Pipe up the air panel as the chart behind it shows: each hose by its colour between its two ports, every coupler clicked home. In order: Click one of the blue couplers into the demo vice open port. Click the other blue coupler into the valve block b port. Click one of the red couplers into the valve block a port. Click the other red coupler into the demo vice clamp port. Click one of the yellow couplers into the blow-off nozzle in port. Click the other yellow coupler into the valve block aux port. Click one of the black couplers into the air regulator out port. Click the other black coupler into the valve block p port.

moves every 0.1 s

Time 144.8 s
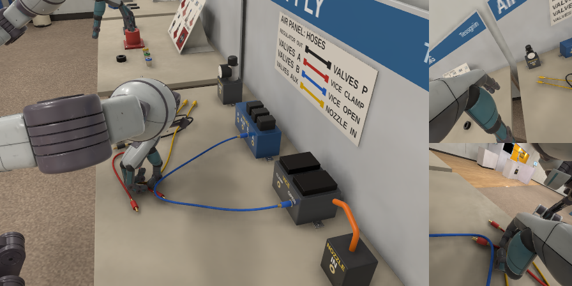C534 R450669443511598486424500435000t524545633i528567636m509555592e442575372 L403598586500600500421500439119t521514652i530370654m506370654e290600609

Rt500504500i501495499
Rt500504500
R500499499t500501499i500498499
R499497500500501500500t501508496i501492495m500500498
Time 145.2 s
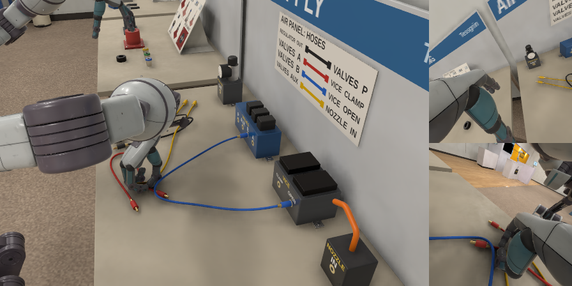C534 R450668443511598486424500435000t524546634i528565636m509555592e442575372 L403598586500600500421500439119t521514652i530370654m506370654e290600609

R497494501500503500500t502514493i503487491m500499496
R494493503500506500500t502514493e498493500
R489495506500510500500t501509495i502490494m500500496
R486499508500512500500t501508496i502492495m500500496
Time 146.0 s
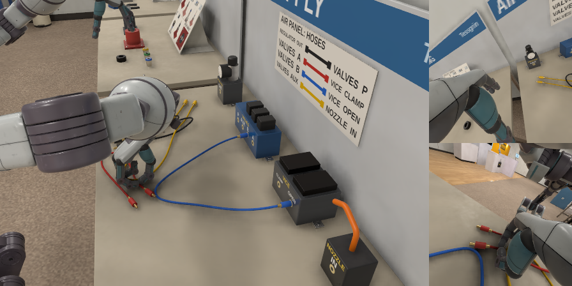C534 R443667446508598484412499452000t524546634i529565636m509554584e442574372 L403598586500600500421500439119t521514652i530370654m506370654e290601609

R500501500t500499499i499503498m500500502
R500498500500500500500t500487500i498517499m500500508
R500497500t500481500i497522499m500501509
R500496500t500483501i497520501m500500508
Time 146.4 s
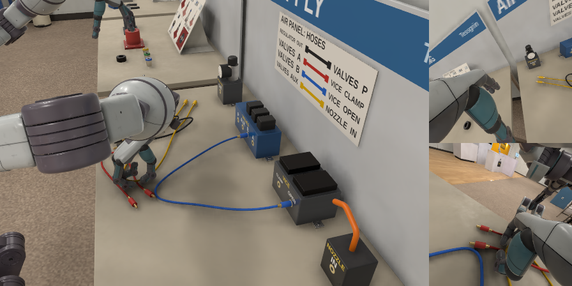C534 R443668446508598484412500453011t524535633i526580635m509554589e442574372 L403598586500600500421500439119t521514652i530370654m506370654e290601609

R500496500t500490501
R500495500t500496500
R500493500i500501500
R500488499
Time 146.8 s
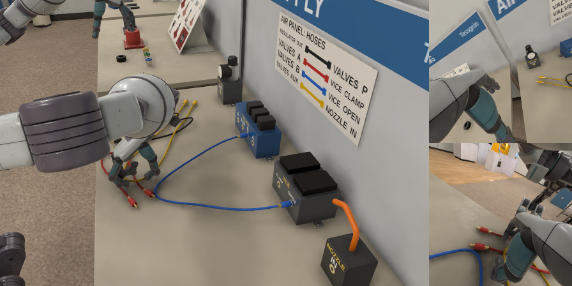C534 R443665446508598484412500453026t524526633i525590636m509554593e442573371 L403598586500600500421500439119t521514652i530370654m506370654e290601609

R502480496
R504475493e494486491
R504478492
R503485492
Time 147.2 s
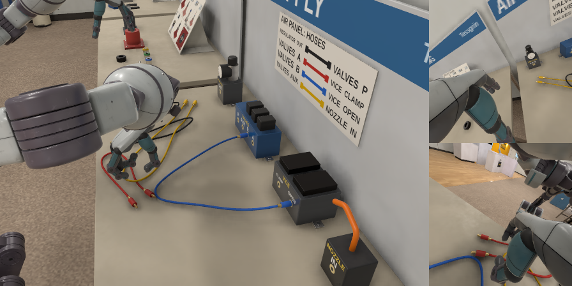C534 R444657445508598485412500453026t524526633i525590636m509554593e440569368 L403598586500600500421500439119t521514652i530370654m506370654e290600609

R503493495
R502498499
hold
hold
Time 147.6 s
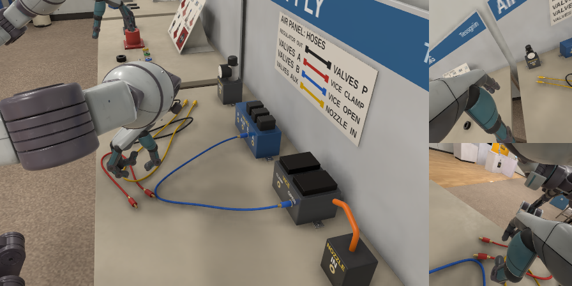C534 R445654443508598484412500453026t524526633i525590636m509554593e439568367 L403598586500600500421500439119t521514652i530370654m506370654e290601609

hold
hold
hold
R502503498500496500500t500502500i500497500
R505508496500492500500t500505500i501495500
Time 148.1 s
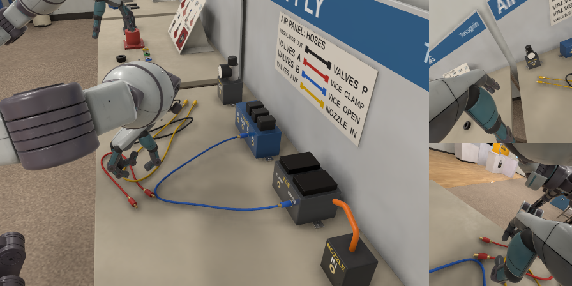C534 R446654442509598484413500451025t524526633i525589636m509554593e439568367 L403598586500600500421500439119t521514652i530370654m506370654e290600609

R508513493500488500500i501495500
R510516491500485500500t500504500i501495500
R511517490500484500500
R509517492500486500500t500502500
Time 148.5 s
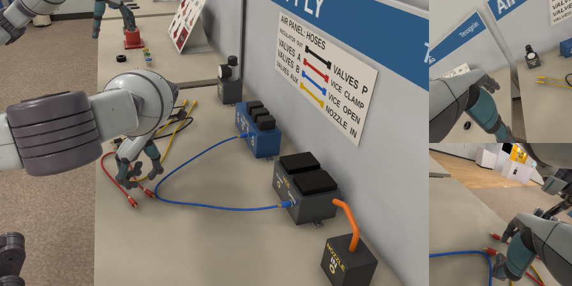C534 R450661439511599487425499434017t524531633i526583635m509554593e440572367 L403598586500600500421500439119t521514652i530370654m506370654e290601609

R506515494500492499500t500502500e501503501
R503513497t500502500
R501509499t500500499i500497499m500500499
R501507499t499500500i500498500m499500500
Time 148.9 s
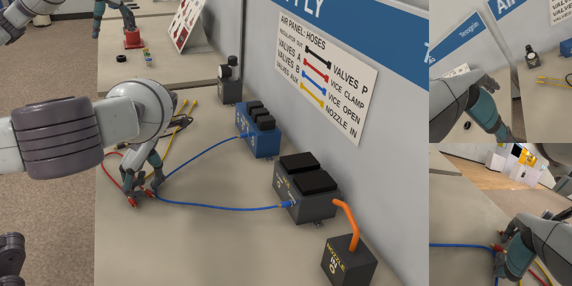C534 R452666437512598488430500429014t525534633i526582635m509554593e441574367 L403598586500600500421500439119t521514652i530370654m506370654e290601609

R501504499t499503500i500496500
R500503499t500504501i500496501
R500503500500500500500t500504500i500496500
R500503500t500504500i500495500
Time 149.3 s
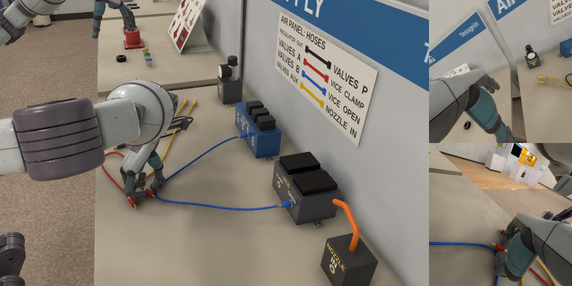C534 R452668437512598487430500429009t524536634i526577636m508554593e441574367 L403598586500600500421500439119t521514652i530370654m506370654e290601609

Ri501495500
Rt500503500i501495500
R499503499t500498500i501495500
Ri500495500
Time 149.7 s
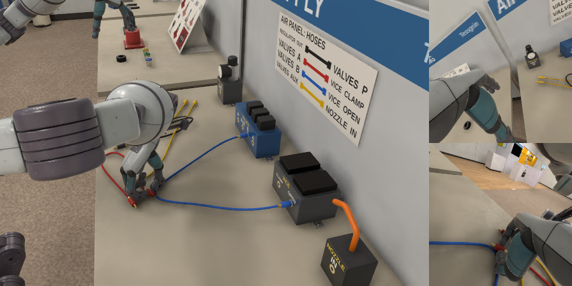C534 R452668437513598488430500429005t524538634i527572636m508554593e441574367 L403598586500600500421500439119t521514652i530370654m506370654e290601609

Rt500505498i500496498m501500499
Rt501512496i502492495m501500496
Rt502518493i503488492
Rt502518493i503487492m500500496
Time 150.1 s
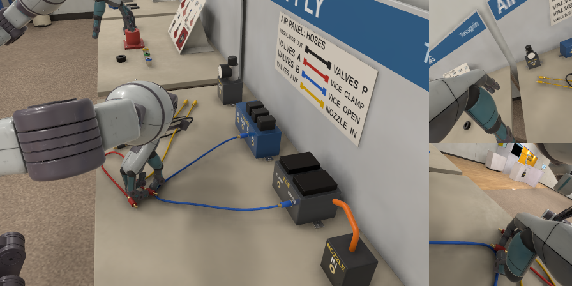C534 R452668437513598488430500429002t524539632i528568634m509554590e441574367 L403598586500600500421500439119t521514652i530370654m506370654e290601609

Ri501487493m500500496
Rm500500496
R500500500i503486492m500500496
R500497500t502516494m500500496
